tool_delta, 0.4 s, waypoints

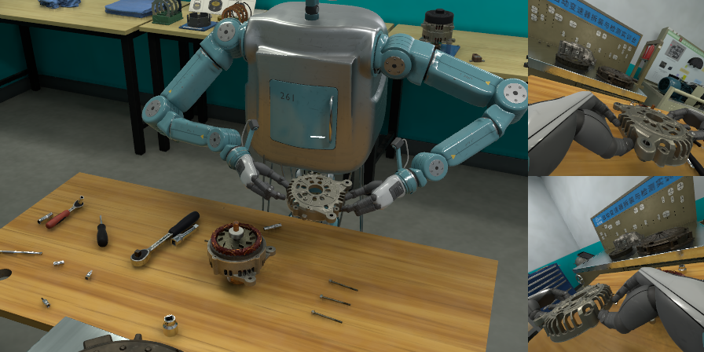R 38 778 1327, 87 43 -22, -25 -1 -97, 13, tips 24 28 123, 15 69 125, 6 44 74. L 193 789 1284, -87 43 23, 26 0 97, 17, tips 20 -24 125, 15 -69 126, 6 -43 74. Base. Camera 958, -1 48 87, 100 1 0

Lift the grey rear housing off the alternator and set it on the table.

R457478551501501500493t497502500i502491499m500500500 L438518510500501500483t502492498i501505499m500500500 B500500500
